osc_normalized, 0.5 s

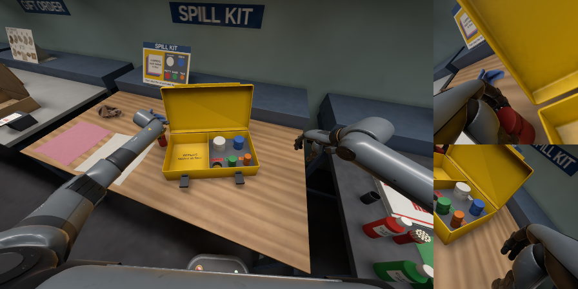R 517 -331 212, 0 -1 -100, 94 34 0, 44, tips 17 16 124, 26 77 125, 6 77 125, -13 40 66. L 716 363 81, -1 0 -100, -94 -34 0, 40, tips 16 -16 123, 26 -73 125, 6 -72 124, -13 -41 59. Base. Head 3 48. Camera 129 4 669, 67 3 -74, 5 -100 0

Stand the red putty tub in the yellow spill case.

[0.000, 0.000, 0.000, 0.000, 0.000, 0.000, 0.08, 0.000, 0.000, 0.000, 0.000, 0.000, 0.000, 0.000, 0.000, 0.000, 0.000, 0.000, 0.000, -0.044, -0.011, 0.357, -0.001, -0.002, -0.014, 0.47, 0.000, 0.000, 0.000, 0.000, 0.000, 0.000, 0.000, 0.000, 0.000, 0.000, 0.000, 0.000, 0.000, 0.000, 0.000, 0.000, 0.000]
